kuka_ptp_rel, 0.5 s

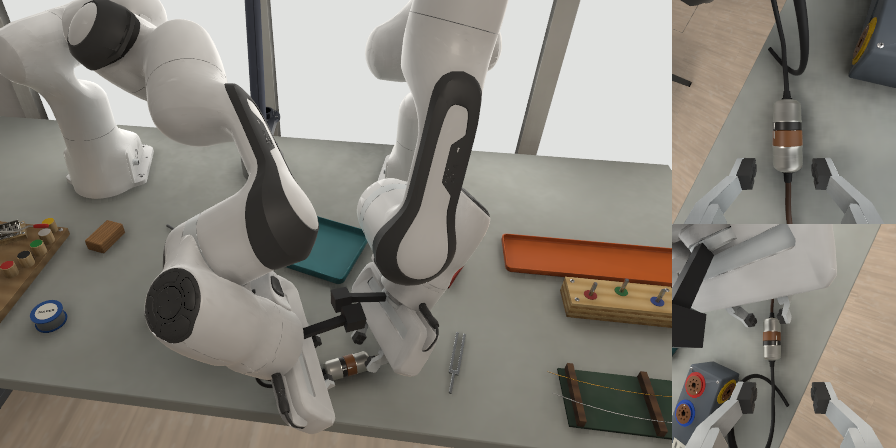R joints 62 71 -49 58 83 85 84, 607 188 114, -37 45 -81, 91 35 -22, 48. L joints -14 26 24 136 108 18 9, 532 255 45, 35 -50 -80, -92 -36 -17, 49. Camera 1042 241 731, -76 -5 -65, -6 100 0

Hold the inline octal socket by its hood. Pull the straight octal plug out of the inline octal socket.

R: PTP_REL {A1 0.50, A2 0.30, A3 0.63, A4 1.19, A5 0.13, A6 -1.09, A7 -0.90}
L: PTP_REL {A1 1.51, A2 3.74, A3 -1.39, A4 -2.42, A5 4.04, A6 -0.15, A7 -4.71}
L: GRIP(8.0)
